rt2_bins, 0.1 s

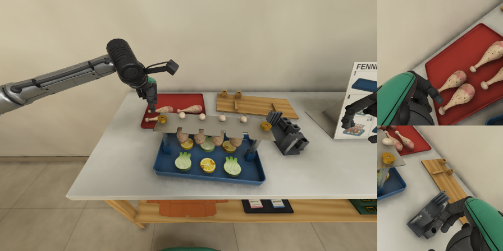R 386 -416 210, -1 0 -100, 94 33 -1, 35, tips 15 22 124, 23 72 125, 6 71 125, -10 40 66, -21 39 60. L 575 130 148, 0 -1 -100, -100 -6 0, 23, tips 15 -21 124, 15 -74 126, 6 -44 74, -10 -41 66, -21 -39 60. Base. Head 0 34. Camera 160 0 443, 72 0 -69, 0 -100 0

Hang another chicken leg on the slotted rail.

0 128 128 128 128 128 128 163 128 128 128 128 128 128 128 128 128 128 128 128 128 128 128 135 123 124 128 128 128 193 128 128 128 128 128 128 128 128 128 128 128 128 128 128 128 128 128 128 128 128
